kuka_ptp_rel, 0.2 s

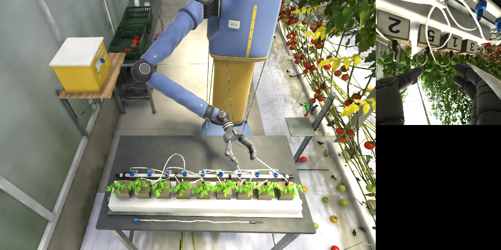R joints 75 32 -123 110 42 -45 -25, 830 60 1009, 84 48 -25, -50 86 -4, 72, tips 0 -48 176, 15 46 178, -15 47 178. Torso joints 857. Base. Camera 1506 -93 2056, -63 -12 -77, -15 99 -4

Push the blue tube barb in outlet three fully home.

PTP_REL {A1 0.04, A2 -0.45, A3 -0.18, A4 -0.56, A5 -0.04, A6 -0.26, A7 0.45}
SET_base({forward -0.7, left -1.1, turn_left -0.15})
